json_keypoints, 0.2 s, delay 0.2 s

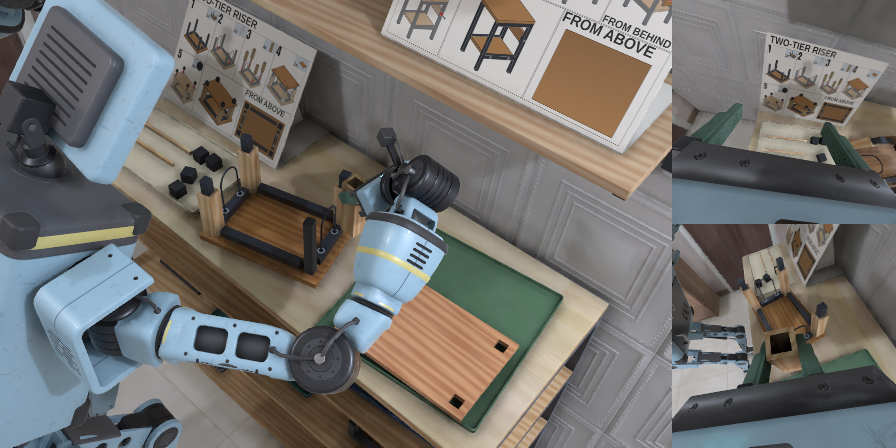R 515 -355 276, 6 76 -65, 100 -8 -1, 33. L 488 341 351, 76 0 -65, -1 -100 -1, 110. Base. Camera -161 -914 1158, 50 45 -74, 67 -74 1
{"right": {"points": [508.3, -446.3, 353.3, 489.0, -352.9, 275.7, 541.9, -357.3, 275.4]}, "left": {"points": [396.9, 340.9, 428.5, 488.1, 276.4, 350.2, 488.8, 406.3, 351.7]}, "base": [0.0, 0.0, 0.000]}

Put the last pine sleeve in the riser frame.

{"right": {"points": [500.3, -371.6, 369.9, 469.9, -284.6, 292.4, 489.4, -280.3, 292.2]}, "left": {"points": [397.0, 341.0, 428.2, 488.2, 276.4, 349.9, 488.9, 406.4, 351.3]}}
